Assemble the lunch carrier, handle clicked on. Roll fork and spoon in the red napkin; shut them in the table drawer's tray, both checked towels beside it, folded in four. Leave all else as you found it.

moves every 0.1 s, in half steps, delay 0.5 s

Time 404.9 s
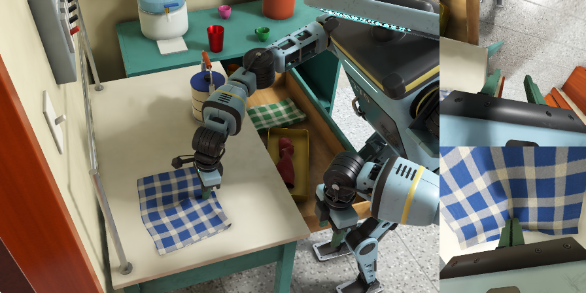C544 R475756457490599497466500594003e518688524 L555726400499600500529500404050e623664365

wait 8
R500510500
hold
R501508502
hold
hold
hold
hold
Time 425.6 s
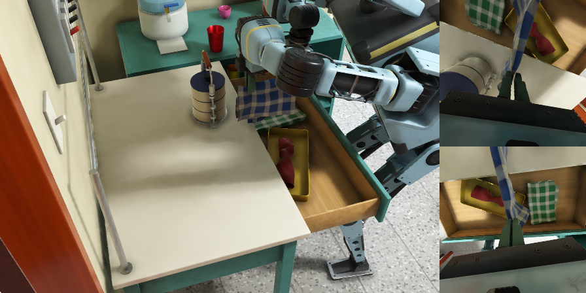C544 R547716553488599495461500592002e529663628 L513716538500600500539499408008e537650466

B492473465
B493476469
B495479473
B496483478
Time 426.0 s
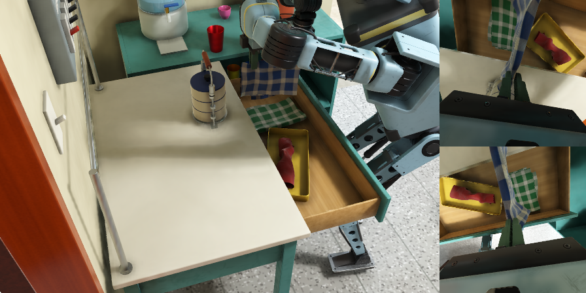C544 R554716580488599496475501597002e546663658 L518716571500600499525499403008e531650495

B497488485
B498493491
hold
hold
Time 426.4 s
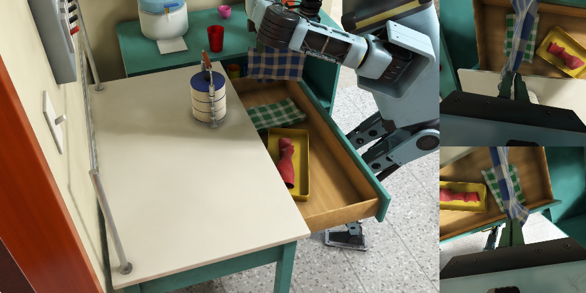C544 R561716600487599498486501599002e562663678 L525716595500600499514499401008e529650519

hold
hold
hold
hold
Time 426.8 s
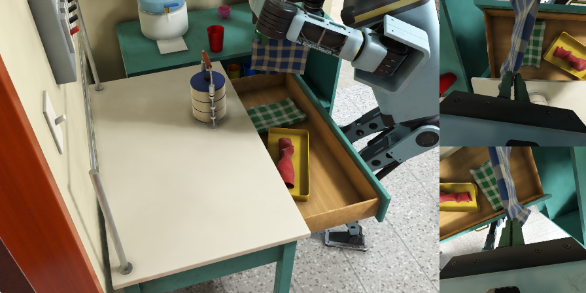C544 R566716610487599498491501600002e571663687 L529716606500600499509499400008e529650529

hold
hold
hold
hold
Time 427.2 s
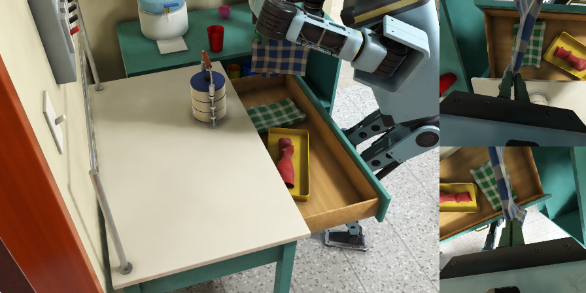C544 R565716609487599499491500600002e570663687 L529716606500600500509500400008e529650529

hold
hold
hold
hold
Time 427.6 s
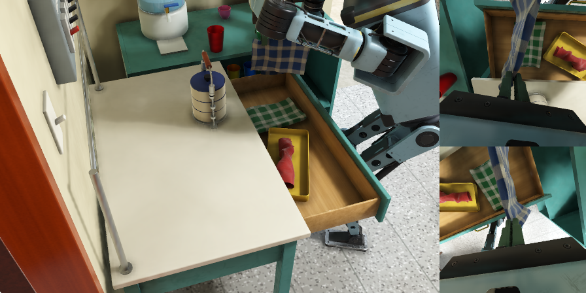C544 R566716609487599499491500600002e571663687 L529716606500600500509500400008e529650529

hold
hold
hold
hold
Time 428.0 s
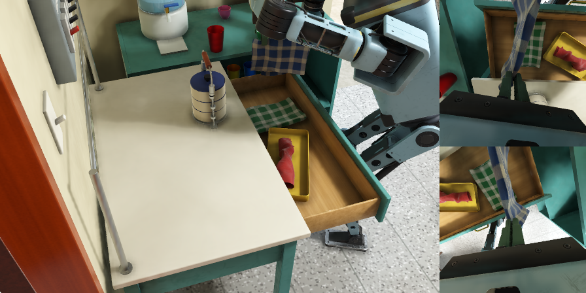C544 R566716609487599498491500600002e571663687 L529716606500600500509500400008e529650529

hold
hold
hold
hold
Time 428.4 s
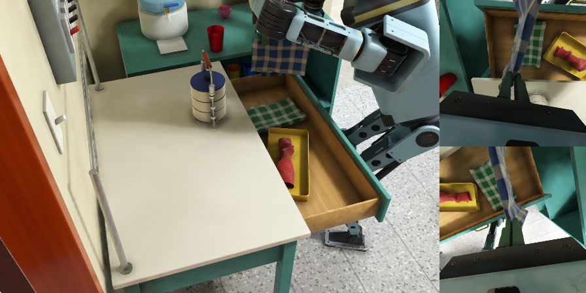C544 R566716609487599498491500600002e571663687 L529716606500600500509500400008e529650529

hold
hold
hold
hold
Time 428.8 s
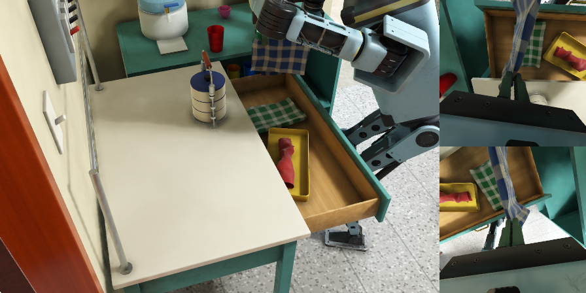C544 R566716609487599498491500600002e571663687 L529716606500600500509500400008e529650529

hold
hold
hold
hold
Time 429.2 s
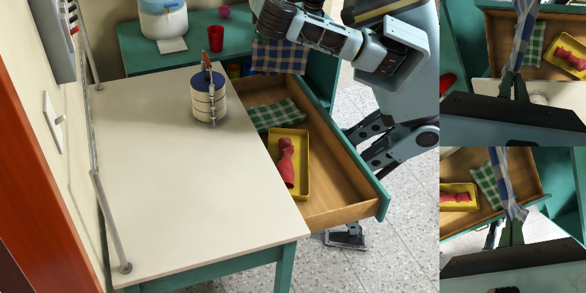C544 R566716609487599498491500600002e571663687 L529716606500600500509500400008e529650529

hold
hold
hold
hold
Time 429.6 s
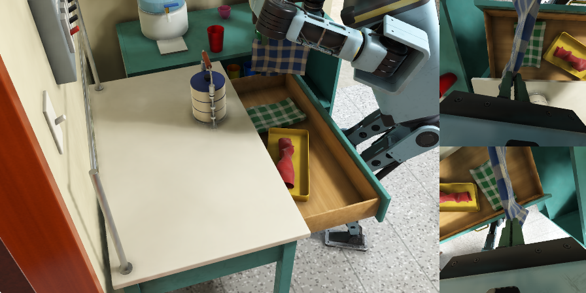C544 R566716609487599498491500600002e571663687 L529716606500600500509500400008e529650529

hold
hold
hold
hold
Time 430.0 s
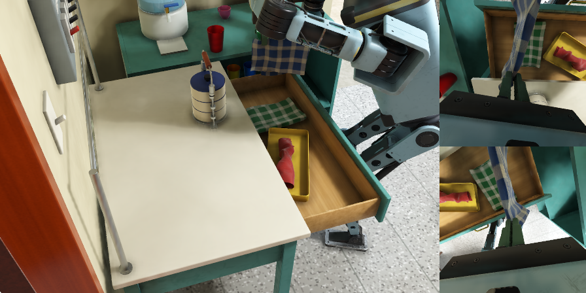C544 R566716609487599498491500600002e571663687 L529716606500600500509500400008e529650529

hold
hold
hold
hold
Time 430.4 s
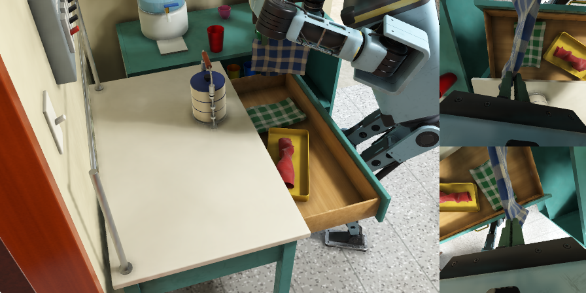C544 R566716609487599498491500600002e571663687 L529716606500600500509500400008e529650529

R489500509500496500500 L489500503500496500500
R476500518500492500500 L477502508502492501500
R460504529500488500500 L463504512501488502500
R449508537499484502500 L454506515499484502500
R447512538499482502500 L451512516499482502500
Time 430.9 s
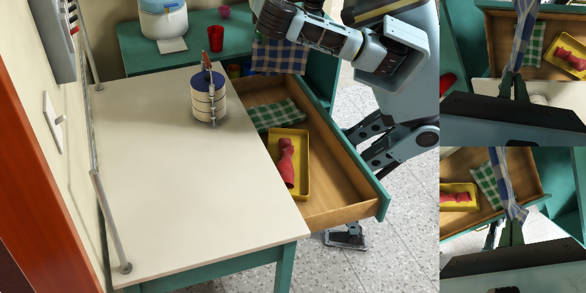C544 R566716609487599498491500600002e571663687 L529716606500600500509500400008e529650529

R449518537501484502500 L455520518499484502500e501512525
R460532528501488502500 L465532512499488502500
R472544517499492502500 L475542507499492502500
R484550510500496500500 L484550505499494502500
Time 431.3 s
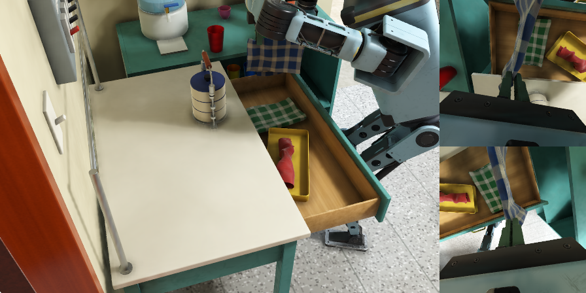C544 R559717614487599498483500599002e573665691 L523716608499600500516500401008e529651531

R489552507500498500500 L490554505
R494552506499498502500 L496554505501498502500e498524506
R498554506501500504500e503522503 L499554504503500503500e497520503
R501552504503500505500 L499552504503500503500
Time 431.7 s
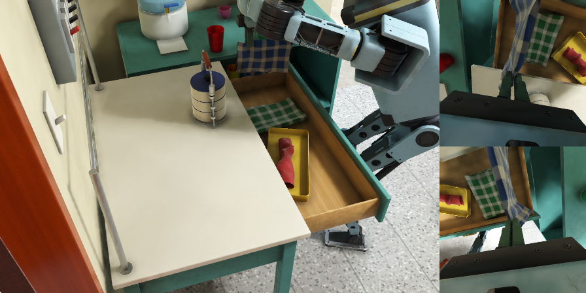C544 R550722621487599496473500596002e577670697 L514722611499600499527500404008e529655536

R498552506507500504500 L496552505507500504500
R495552511513502504500 L494552513513500506500
R495550517517504505500 L493550517517500505500
R495540517517504505500 L493540517517500505500
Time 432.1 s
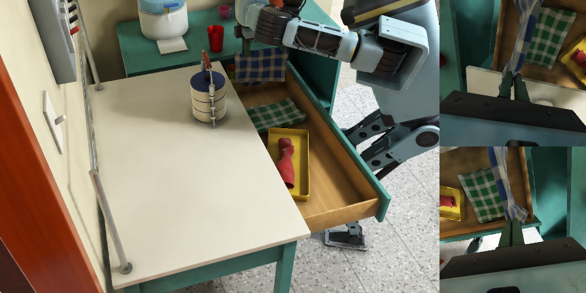C544 R547734623486599496471500596002e578677698 L512734612497600500529500404008e528661538

R496528513515502505500 L496530513515502507500
R500520506511502505500 L498522506513502506500e497504489
R502518499509502505500 L501518498509500505500e497504482
R505522491509502505500 L505520491509500505500e496508480
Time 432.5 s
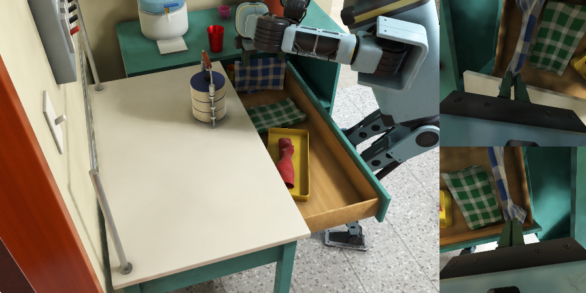C544 R547745625483598503472492596002e577682697 L512745614494600507529508405008e527667538

R506528487511502505500 L506528487511500505500e496510474
R509528484511502505500 L507528483511500505500
R510526480511502504500 L510528480511500505500
R511522476510502503500 L511524476509500505500
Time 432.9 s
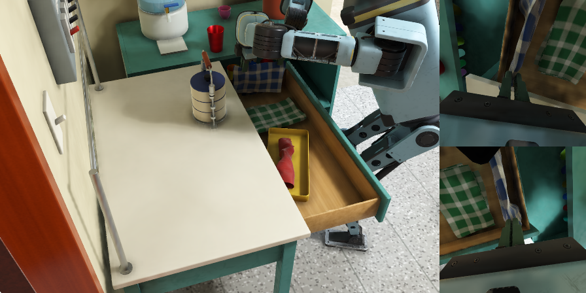C544 R546751627480597513474482595002e575684694 L511751616491598516528518406008e526671535

R512518474508502502500 L512518474507502504500
R515518473506500502500 L512516474505502504504
R515518473504500501500 L513518472504500501500
R513518472504500501500 L513520472504500501500
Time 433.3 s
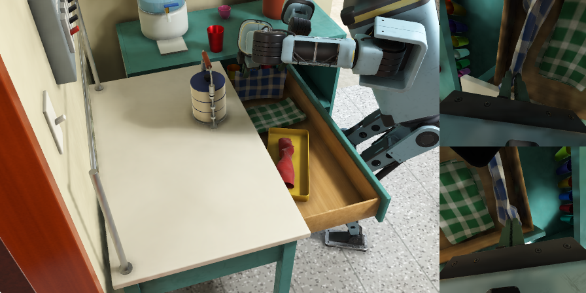C544 R548757624476595521477473593002e571688688 L513757613487596525527527408008e525673530

R513518472504502501500 L511520472504500501500
R513520472504502501500 L511520472504500501500
R512522474504500501500 L512522474
R512522474 L512522474502500501500
